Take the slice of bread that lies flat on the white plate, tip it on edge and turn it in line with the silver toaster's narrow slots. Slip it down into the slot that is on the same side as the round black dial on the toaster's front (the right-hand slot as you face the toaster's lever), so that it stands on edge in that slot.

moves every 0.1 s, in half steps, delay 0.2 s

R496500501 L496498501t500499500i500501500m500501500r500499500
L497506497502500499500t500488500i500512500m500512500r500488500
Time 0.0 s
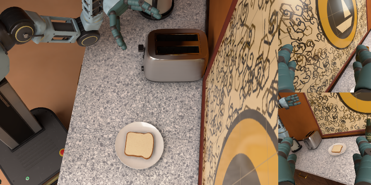C566 R389760308593507536532535412112t519434631i519566631m481566631r481434631e285800320 L499712391562507422425535444112t519566631i519434631m481434631r481566631e450782437

L498518492506500500500t500488500i500512500m500512500r500488500
L498544480515500502500t500489500i500511500m500511500r500489500
L501570468526498503500t500489500i500511500m500511500r500489500
L502592458534498503500t500489500i500511500m500511500r500489500
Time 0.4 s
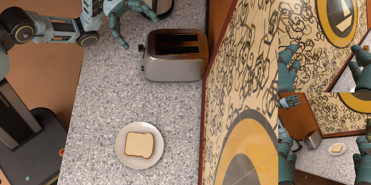C566 R389760308593507536532535412112t519434631i519566631m481566631r481434631e285800320 L499714390562509422425536445094t519555631i519444631m481444631r481556631e449783437

L505606451538498504500t500489500i500511500m500511500r500489500
L504612447541498505500t500489500i500511500m500511500r500489500
L504616447541498507500t500489500i500511500m500511500r500489500
L503616445541500505500t500489500i500511500m500511500r500489500
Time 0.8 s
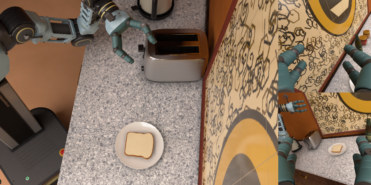C566 R389760308593507536532535412112t519434631i519566631m481566631r481434631e285800320 L501731382563525426425545452069t519542631i519456631m481456631r481544631e444787439

L504616447541500505500t500495500i500510500m500510500r500490500e485500519
L504616447541500505500t500496500i500505500m500505500r500495500e493494519
R498498501 L503616445541498505500t500498499i500502499m500502499r500498499e504486515
L505616445543498506500t500492498i500509498m500509498r500491498e516478514
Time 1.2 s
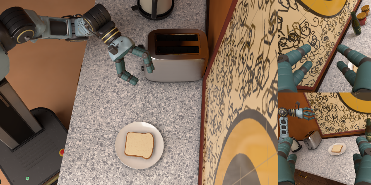C566 R389760308593507536532535412112t519434631i519566631m481566631r481434631e285800320 L502752373562544435424553464046t519531632i519468632m481468632r481532632e439788443

L505616445543498504500t500499500i500502500m500502500r500498500e529472506
L505616446541498505500e539468497
L505616446541498505500e544470485
L505616446541498505500i500499500m500499500r500501500e548472470
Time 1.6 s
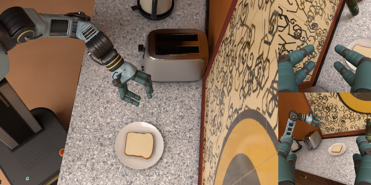C566 R389760308593507536532535412112t519434631i519566631m481566631r481434631e285800320 L503773363561561450423559477037t519527631i519473631m481473631r481527631e441785446

L505614446541498505500e544484452
L504614449539500505500e538494443
L504610455535500505500e533494443
L504608462532500503500e531490448
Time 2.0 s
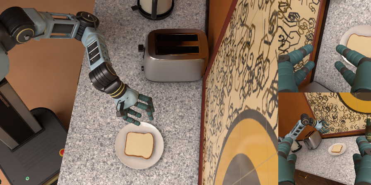C566 R389760308593507536532535412112t519434631i519566631m481566631r481434631e285800320 L504794354560573467421561491040t519528631i519472631m481472631r481528631e449781441

L504606470528498504500e530484452
L504602476526498503500e528484452
L502596479524498504500e524488452
L501578483520500503500e516494456
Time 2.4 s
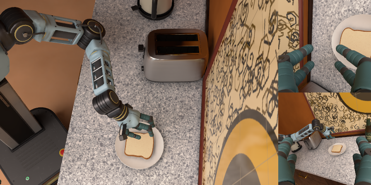C566 R389760308593507536532535412112t519434631i519566631m481566631r481434631e284800320 L505816347558580485420559504040t519528631i519472631m481472631r481528631e455779430

L501556487515500502500e510498464
L500532494
hold
hold
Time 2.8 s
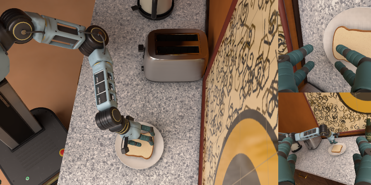C566 R389760308593507536532535412112t519434631i519566631m481566631r481434631e285800320 L506827345557582493419558509040t519528631i519472631m481472631r481528631e457779424

hold
hold
hold
hold
hold
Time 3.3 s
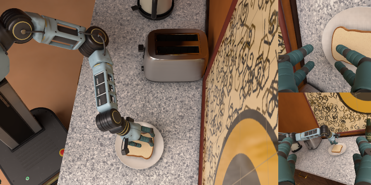C566 R389760308593507536532535412112t519434631i519566631m481566631r481434631e285800320 L506829344557582493419558509040t519528631i519472631m481472631r481528631e458779423

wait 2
L512524507
L526548509
L534566509e499504488
L530564504e501500483
L523554500500502500500
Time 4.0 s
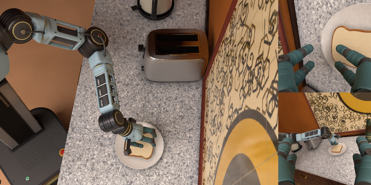C566 R389760308593507536532535412112t519434631i519566631m481566631r481434631e285800320 L509834345557582493419558509040t519528631i519472631m481472631r481528631e457779423

L513542501
L498526501
L487510504
L468502505
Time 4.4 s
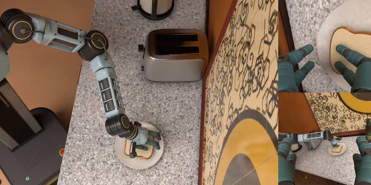C566 R389760308593507536532535412112t519434631i519566631m481566631r481434631e285800320 L513843345557582493419557510040t519528631i519472631m481472631r481528631e457780420

L456500506
L446500507r500501500
L444500508t500501500
L442500508
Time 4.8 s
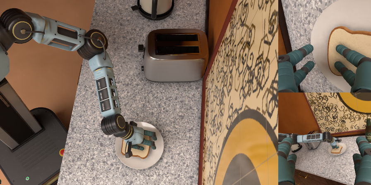C566 R389760308593507536532535412112t519434631i519566631m481566631r481434631e284800320 L508844346557582493419558510040t519528631i519472631m481472631r481528631e457780421

L446498507
L454500507
L464496504e502496506
L472482504499498496500r500502501e511484503
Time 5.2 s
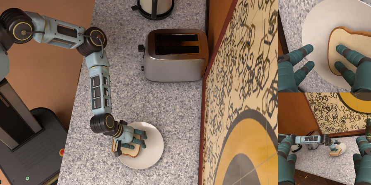C566 R389760308593507536532535412112t519434631i519566631m481566631r481434631e285800320 L498844347557582493419558510040t519528631i519472631m481472631r481528631e456781424

L473464501500500492500e521470502
L461460503498500486500r500501500e536448496
L443468506499500482500r500499500e544432481
L432478509498500480500e548424463
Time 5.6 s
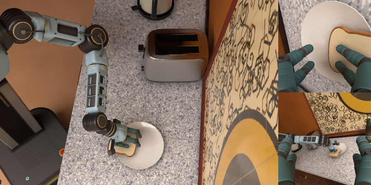C566 R389760308593507536532535412112t519434631i519566631m481566631r481434631e285800320 L493840347560580493421560510041t519529631i519472631m481472631r481530632e457779426

L426484511498498480500e543426446
L416490512498498478500e536428415
L406494514496498472500e524438387
L411508515497498468500e504464370
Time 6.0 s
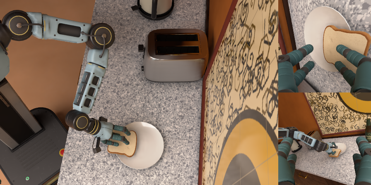C566 R389760308593507536532535412112t519434631i519566631m481566631r481434631e285800320 L481837348569572491429569509041t519529631i519472631m481472631r481529631e465767421

L425528513498500465500e482498366
L448546509498500471500e468524387
L472554504499500482500e470530425
L496546501e479524464
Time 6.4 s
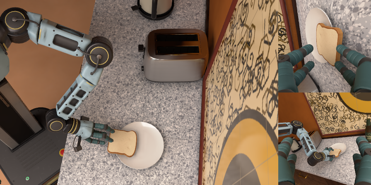C566 R389760308593507536532535412112t519434631i519566631m481566631r481434631e285800320 L467839351581558490443582507041t519529631i519472631m481472631r481528631e466760401

L515528500e493508490
L529512498e502494501
L541502497e509486508
L545500496e509484510
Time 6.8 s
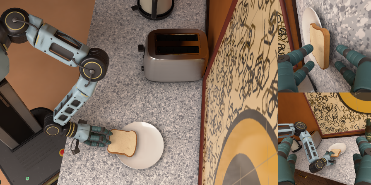C566 R389760308593507536532535412112t519434631i519566631m481566631r481434631e285800320 L467846351584553490448585506041t519529631i519472631m481472631r481528631e462764392

L543498496e509484510
L532498497
hold
L506498500
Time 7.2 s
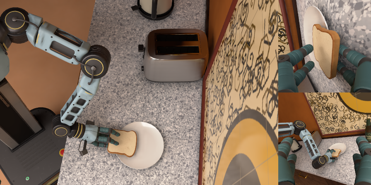C566 R389760308593507536532535412112t519434631i519566631m481566631r481434631e285800320 L474846350584553490447585507041t519529631i519472631m481472631r481528631e464762393

L501498502
hold
hold
L496492501t500495500i500505500m500505500r500494500
L492484502
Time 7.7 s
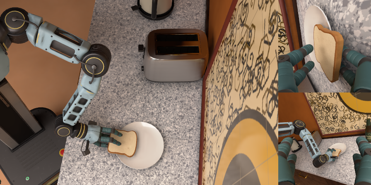C566 R389760308593507536532535412112t519434631i519566631m481566631r481434631e285800320 L476846350584553490447585507041t519529631i519472631m481472631r481528631e464761393

L492478502t500495500i500505500m500505500r500494500
L494476502t500499500i500502500m500502500r500498500
L499478502t500495499i500507499m500507499r500493498
L500482500t500492498i500512497m500512497r500488496
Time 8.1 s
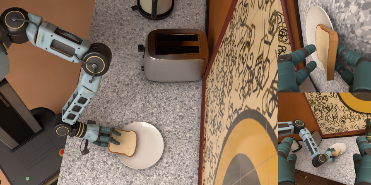C566 R389760308593507536532535412112t519434631i519566631m481566631r481434631e285800320 L475844350584553490447585507031t519524631i519476631m481476631r481523631e465760394

Lt500490497i500513496m500513496r500486495
L500494500t500493498i500510497m500510497r500490497
Lt500497500i500503500m500503500r500496500
L499498502t500500501i500499501m500499501r500500501
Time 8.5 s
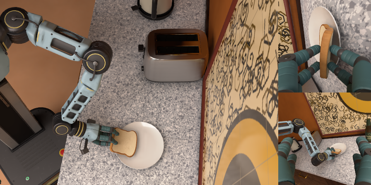C566 R389760308593507536532535412112t519434631i519566631m481566631r481434631e285800320 L475841350584553490447585507011t519515629i519488628m481487628r481512628e465758395

Li500497501r500501501
Li500498501m500498501r500501501
Lt500497501i500502500m500502500r500498500
Li500502500m500502500r500498500
Lt500497501i500502500m500502500r500498500
Li500502500m500502500r500498500
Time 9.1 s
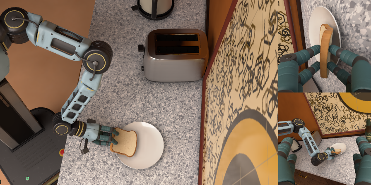C566 R389760308593507536532535412112t519434631i519566631m481566631r481434631e285800320 L475841350584553490447585507011t519514630i519487629m481487629r481512629e466758395

hold
Lr500499501
Li500502501m500502501
hold
Li500501501m500501501r500500501
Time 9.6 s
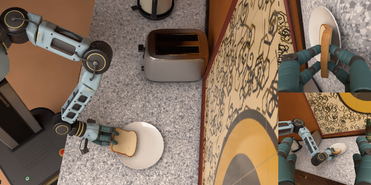C566 R389760308593507536532535412112t519434631i519566631m481566631r481434631e285800320 L475841350584553490447585507007t519512631i519489629m481489630r481511630e466758395

Li500500501m500500501
Lr500499500
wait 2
L502496501499500504500
L504492501500500508500
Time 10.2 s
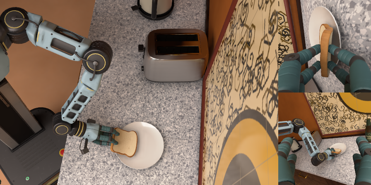C566 R389760308593507536532535412112t519434631i519566631m481566631r481434631e285800320 L475841350584553490447585507007t519512631i519489631m481488632r481512632e466758395

L511488501502500516500
L516482499503500524500
L523478500503500532500
L527472499505500538500
